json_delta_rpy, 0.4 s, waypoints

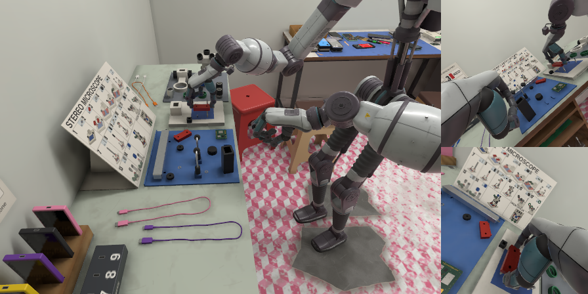R 653 -251 884, 2 0 -100, 96 -28 2, 44, tips 21 11 153, 21 96 154, 9 55 79. L 555 122 947, 37 -21 -91, -78 45 -42, 0, tips 24 -48 133, 28 -65 136, 9 -55 85. Base. Camera 882 694 1478, -24 -72 -65, -95 32 -1

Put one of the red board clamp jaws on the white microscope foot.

{"right": {"position": {"x": -0.9, "y": -0.2, "z": -11.1}, "rotation": {"roll": 0.2, "pitch": 0.2, "yaw": 0.0}, "grip": 0.25, "thumb": {"thumb_x": 0.9, "thumb_y": 16.2, "thumb_z": -0.9}, "index": {"index_x": 1.6, "index_y": -13.3, "index_z": -1.7}, "middle": {"middle_x": 0.0, "middle_y": -0.5, "middle_z": 0.7}}, "left": {"position": {"x": -0.2, "y": -0.2, "z": 0.0}, "thumb": {"thumb_x": 0.6, "thumb_y": -1.6, "thumb_z": -0.5}, "index": {"index_x": 0.1, "index_y": 1.6, "index_z": -0.8}, "middle": {"middle_x": 0.0, "middle_y": -0.2, "middle_z": -0.2}}, "base": {"forward": 0.0, "left": 0.2, "turn_left": 0.0}}
